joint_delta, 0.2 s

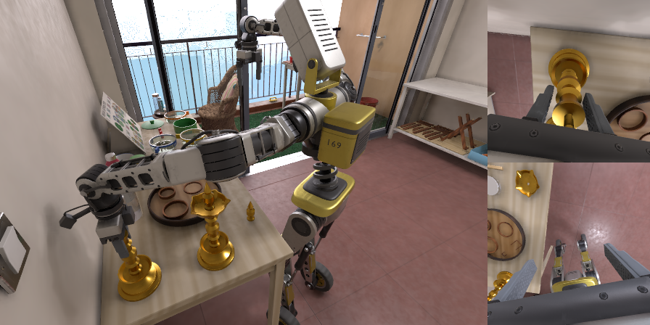R joints 135 19 -103 83 -48 98 -117, 400 -56 417, 0 0 -100, 0 -100 0, 110. L joints 43 112 -65 78 110 -75 26, 218 672 166, 0 0 -100, 85 -52 0, 48. Torso joints 467. Base. Camera -308 772 689, 57 -62 -54, -75 -66 -2

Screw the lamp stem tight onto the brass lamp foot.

L475504510499515510760500 B500500500
